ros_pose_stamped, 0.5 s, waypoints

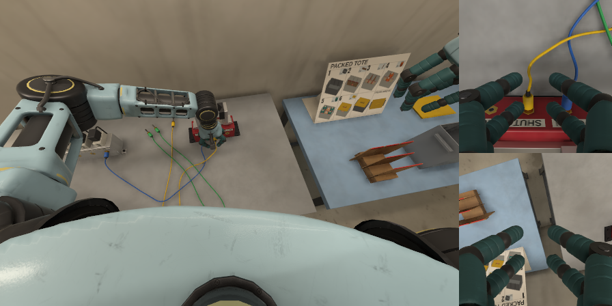R 380 -362 1269, 0 0 -100, 0 100 0, 24, tips 19 -20 131, 19 20 131, -19 20 131, -19 -20 131. L 436 98 938, 4 1 -100, -24 97 0, 27, tips 19 22 131, 19 -21 131, -19 -21 131, -19 20 131. Base. Camera 114 2 1508, 43 3 -90, 7 -100 0
right_pose: {position: {x: 0.3796, y: -0.3622, z: 1.2689}, orientation: {x: 0.000, y: -1.000, z: -0.001, w: 0.001}}
right_gripper: {position: 0.0243}
right_thumb: {thumb_x: 0.0186, thumb_y: -0.0201, thumb_z: 0.1309}
right_index: {index_x: 0.0186, index_y: 0.0204, index_z: 0.1310}
right_middle: {middle_x: -0.0186, middle_y: 0.0204, middle_z: 0.1310}
right_ring: {ring_x: -0.0186, ring_y: -0.0205, ring_z: 0.1311}
left_pose: {position: {x: 0.4356, y: 0.0977, z: 0.9377}, orientation: {x: -0.122, y: 0.992, z: 0.001, w: 0.021}}
left_gripper: {position: 0.0267}
left_thumb: {thumb_x: 0.0185, thumb_y: 0.0216, thumb_z: 0.1310}
left_index: {index_x: 0.0186, index_y: -0.0213, index_z: 0.1307}
left_middle: {middle_x: -0.0186, middle_y: -0.0206, middle_z: 0.1310}
left_ring: {ring_x: -0.0186, ring_y: 0.0204, ring_z: 0.1310}
base: {forward: 0.0000, left: 0.0000, turn_left: 0.000}

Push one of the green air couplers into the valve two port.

right_pose: {position: {x: 0.3802, y: -0.3606, z: 1.2692}, orientation: {x: 0.000, y: -1.000, z: 0.000, w: 0.001}}
right_gripper: {position: 0.0244}
right_thumb: {thumb_x: 0.0186, thumb_y: -0.0194, thumb_z: 0.1303}
right_index: {index_x: 0.0186, index_y: 0.0208, index_z: 0.1311}
right_middle: {middle_x: -0.0186, middle_y: 0.0208, middle_z: 0.1311}
right_ring: {ring_x: -0.0186, ring_y: -0.0203, ring_z: 0.1311}
left_pose: {position: {x: 0.3913, y: 0.2346, z: 0.9434}, orientation: {x: -0.246, y: 0.969, z: 0.001, w: -0.002}}
left_gripper: {position: 0.0250}
left_thumb: {thumb_x: 0.0185, thumb_y: 0.0199, thumb_z: 0.1308}
left_index: {index_x: 0.0186, index_y: -0.0207, index_z: 0.1316}
left_middle: {middle_x: -0.0186, middle_y: -0.0204, middle_z: 0.1316}
left_ring: {ring_x: -0.0186, ring_y: 0.0203, ring_z: 0.1314}
base: {forward: 0.0001, left: 0.0000, turn_left: 0.000}
